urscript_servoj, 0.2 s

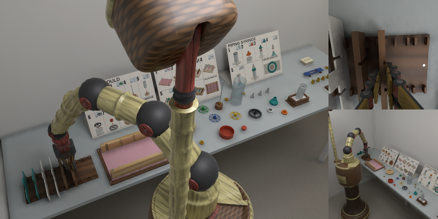R joints -11 45 33 67 0 34 -145, 679 124 57, 0 0 -100, -42 -91 0, 11. Torso joints 423. Base. Camera -242 515 1317, 46 -55 -69, -77 -64 0
servoj([-0.1873, 0.7888, 0.5798, 1.1703, 0.0027, 0.5990, -2.5226])
rq_move(234)
set_torso([0.423])
set_base([0.000, 0.000, 0.0000])

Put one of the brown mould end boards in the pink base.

servoj([-0.1863, 0.7864, 0.5784, 1.1710, 0.0035, 0.6022, -2.5243])
rq_move(254)
set_base([0.000, 0.000, 0.0002])
